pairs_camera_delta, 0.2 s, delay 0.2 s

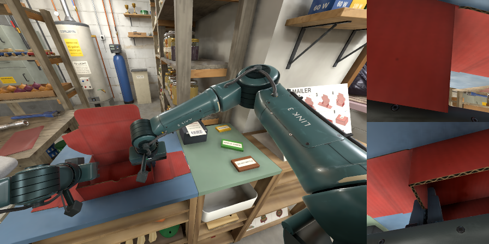R -123 164 475, -10 64 76, -96 14 -24, 2. L -332 174 445, -19 24 95, -97 13 -22, 2. Base. Camera 407, 0 -86 -51

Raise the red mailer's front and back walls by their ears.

R: position x=-1 y=+7 z=+5 rotation rx=-0.2 ry=+0.1 rz=+0.1 grip=-2 | L: position x=+1 y=-14 z=-11 rotation rx=-4.4 ry=+1.2 rz=-0.8 grip=+44 | base forward=+0 left=+0 turn_left=+0.0
